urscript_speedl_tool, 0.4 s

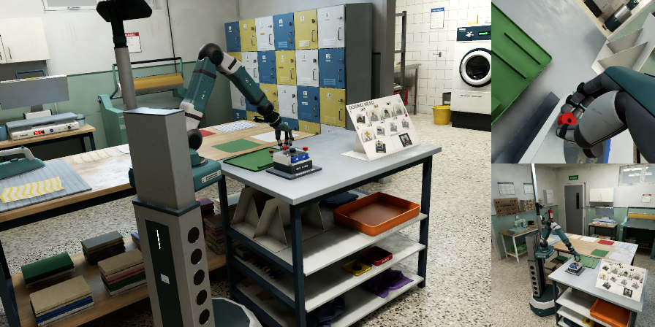R 146 509 1898, 1 100 -1, 80 0 60, 16, tips 15 30 124, 24 59 125, 6 62 125. Base. Camera 624, -2 29 96, 100 8 0

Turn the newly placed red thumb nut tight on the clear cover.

speedl(in_tool([0.001, 0.000, 0.001, 0.00, 0.05, 0.08]), a=5)
rq_move(253)
set_thumb([0.000, 0.000, 0.000])
set_index([0.000, 0.000, 0.000])
set_middle([0.000, 0.000, 0.000])
set_base([0.000, 0.000, 0.000])
